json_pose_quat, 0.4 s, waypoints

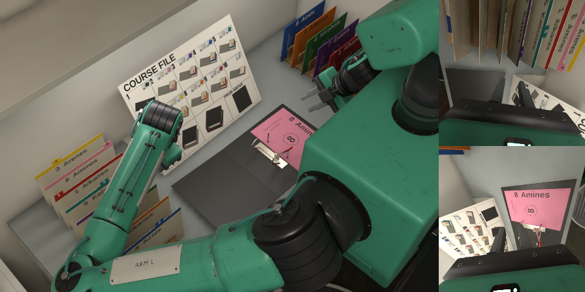R 416 -305 1006, 56 20 -81, -83 7 -56, 28. L 543 152 1052, 24 -2 -97, 97 -4 24, 30. Base. Camera -86 574 2086, 42 -43 -79, -72 -70 0
{"right": {"position": [0.416, -0.305, 1.006], "rotation": [0.283, -0.670, 0.673, -0.132], "gripper": 0.028}, "left": {"position": [0.543, 0.152, 1.052], "rotation": [0.089, 0.716, 0.688, 0.081], "gripper": 0.030}, "base": [0.000, 0.000, 0.000]}

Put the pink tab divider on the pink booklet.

{"right": {"position": [0.405, -0.322, 1.011], "rotation": [0.346, -0.756, 0.528, -0.175]}, "left": {"position": [0.692, 0.207, 1.045], "rotation": [-0.052, 0.716, 0.693, 0.064]}}
